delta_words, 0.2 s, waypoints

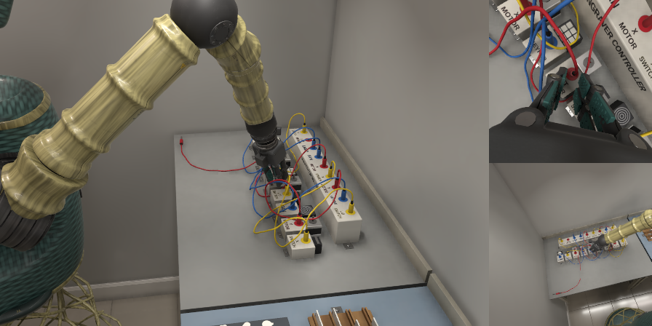R 104 742 1187, 25 92 30, 75 1 -66, 24. Base. Camera 810, 0 51 86, 100 -1 0

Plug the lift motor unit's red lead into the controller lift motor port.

R up 8 away 1 B500500500
